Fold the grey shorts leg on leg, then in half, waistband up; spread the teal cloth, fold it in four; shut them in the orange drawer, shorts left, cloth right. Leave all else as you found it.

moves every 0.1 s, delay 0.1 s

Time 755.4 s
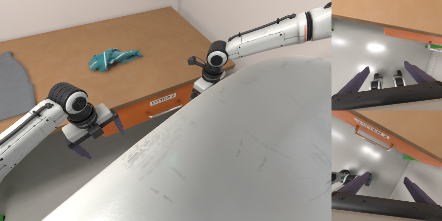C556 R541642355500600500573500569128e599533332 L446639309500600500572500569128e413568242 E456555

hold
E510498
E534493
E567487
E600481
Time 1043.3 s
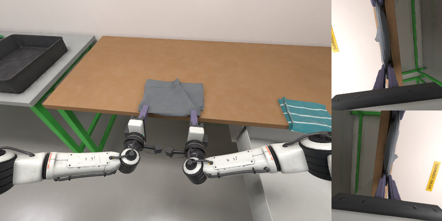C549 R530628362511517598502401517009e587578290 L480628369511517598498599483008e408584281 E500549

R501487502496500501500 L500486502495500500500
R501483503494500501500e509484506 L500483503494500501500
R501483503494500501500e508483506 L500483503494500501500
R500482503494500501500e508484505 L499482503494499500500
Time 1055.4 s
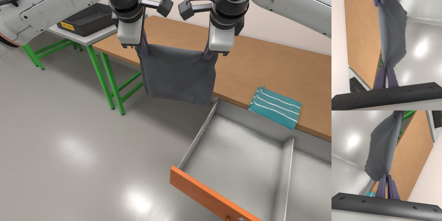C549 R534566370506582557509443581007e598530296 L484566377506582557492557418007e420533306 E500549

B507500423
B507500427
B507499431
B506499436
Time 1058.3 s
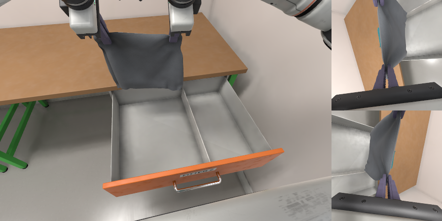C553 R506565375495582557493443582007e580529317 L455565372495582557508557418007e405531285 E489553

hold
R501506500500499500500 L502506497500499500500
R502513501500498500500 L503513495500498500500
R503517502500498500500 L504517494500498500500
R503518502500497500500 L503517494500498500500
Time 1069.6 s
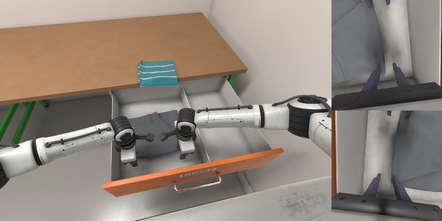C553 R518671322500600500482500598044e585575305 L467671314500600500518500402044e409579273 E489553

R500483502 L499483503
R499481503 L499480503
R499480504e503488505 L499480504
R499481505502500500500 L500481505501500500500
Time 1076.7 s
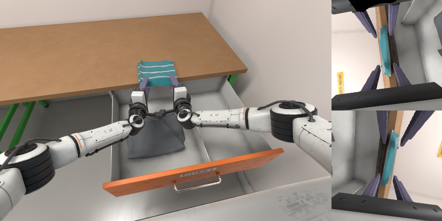C553 R508632399482518597497402518047e577580304 L478632394508517598503598483047e429583278 E489553

R499499503 L499500503
R500499503501500500500 L499500503
R500500503 L499500503e502496503
R500501502 L500501503
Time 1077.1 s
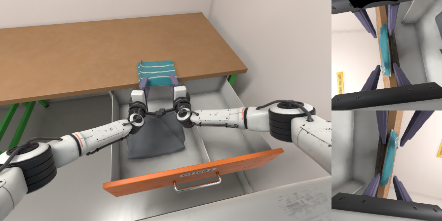C553 R508631400482517597497401517047e576580304 L478632395508517598503598483047e430583278 E489553

R499500502 L500500503
R499500503 L500501502
hold
hold
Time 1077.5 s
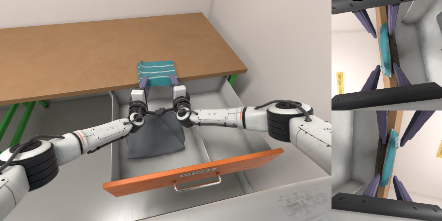C553 R507632401482517597497401517047e575580304 L477632396508517598503598483047e431582279 E489553

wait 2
R500500500500500500492 L500500501500500500492
R500500500500500500485 L500499501500500501485
hold
R500499500500500500477 L499499500500500500489
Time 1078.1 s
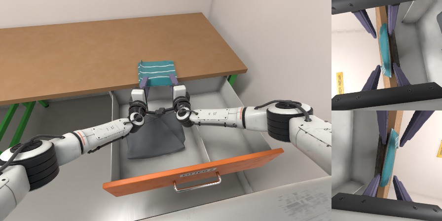C553 R507632401482517597497401517047e575580305 L477632396508517598503598483045e432582279 E489553

hold
R500499501500500500493 L500499500500500500493
hold
L500499500
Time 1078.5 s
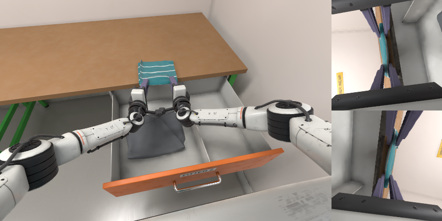C553 R507631401482517597497401517017e575580305 L477631396508517598503598483016e431582279 E489553

hold
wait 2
R501499500499501500492 L500500501500500500492
R501498501499501501492 L500499502500500499492
R500498501500500501492 L501499501500500499492
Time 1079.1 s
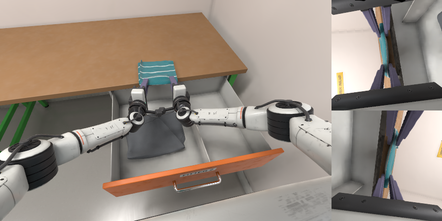C553 R507631401482518597497402517017e575580305 L477631396508517598503598483016e431582279 E489553

R500500500500500500493e499497502
L500500500500500500495
hold
hold
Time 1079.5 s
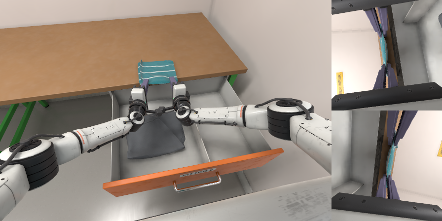C553 R507631401482518597497402518006e575579305 L477631397508517598504598483007e431582279 E489553

hold
R500500500500500500490
hold
hold
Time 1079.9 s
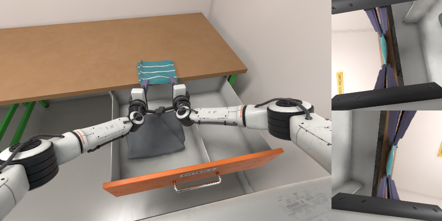C553 R507631401482518597497402518005e575579305 L477631397508517598504598483004e431582279 E489553

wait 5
R500494500499500499500 L500494499498500500500
R500487499497500499500 L500487498496500500500
R500483499496499499500 L500483498495500500500
R501483500496499499500 L500483499495500499500
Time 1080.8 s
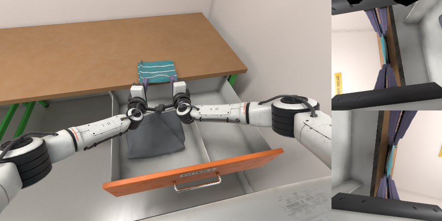C553 R507627401482521596496402520005e577577306 L477627396508521598504598479004e428580280 E489553

R501483501495500499500 L500483500494500499500
R500483502493500499500 L499482502493500499500
R499481504491500498500 L499481504492500498500
R499481505490500498500 L499481505491500498500e491474511
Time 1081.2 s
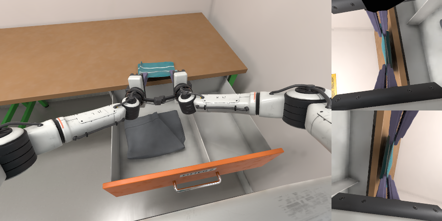C553 R508620402482530594494404529005e582571308 L477620396508530595505595470004e422574282 E489553

R499480506490501498500 L499480506490500498500e493470512
R499478507490501498500 L499479507489500498500e496469512
R499476507489500498500e499470510 L499478506489500498500e497467511
R499476506488500498500e499469509 L499476505489500498500e499466510
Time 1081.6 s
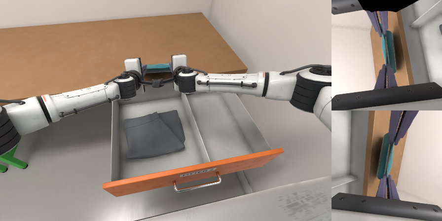C553 R507610404484544588492410543005e583561312 L477610399510543590508590456004e419562287 E489553

R500474503488500498500e498471508 L499474503488500498500
R500472500489500498500e499472506 L500472500488500498500
R501469496489500498500 L501469497489500498500
R502466493489501498500 L501466495489500498500
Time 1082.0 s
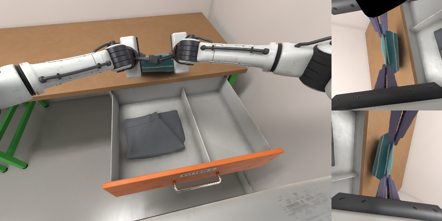C553 R507599405485558580489419557005e583548316 L477599400511557582510581442004e419548290 E489553

R502467491489500498500 L501467493489500498500
R502471491489500498500 L501471491489500498500
R501481493491499498500 L502481491491498498500
R499490495492497499500 L500490492492496498500
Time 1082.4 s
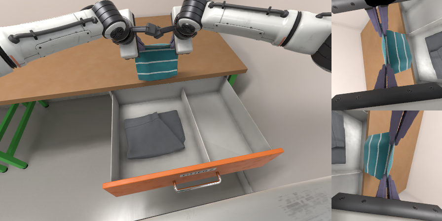C553 R508585401487570570486429569005e582538317 L477585397513568572513571430004e419536292 E489553

R496496498495492499500 L498496492495492499500
R493499499498488499500 L496498492498488499500
R491500500499488500500 L496501491499487500500
R490501501499488500500 L495501490499488500500
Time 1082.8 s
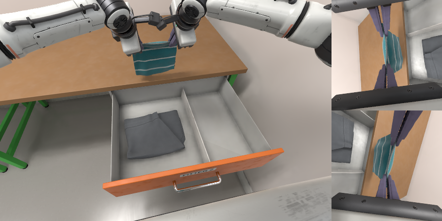C553 R505583400479575563476434571005e582535317 L476583393505572569524566429004e421533292 E489553

R490501501499488500500 L494501490499488500500
R489501501500489500500 L494501490499489500500
R489501502500490500500 L494501490499490500500e504494501
R489502502499490500500 L494502489499490499500
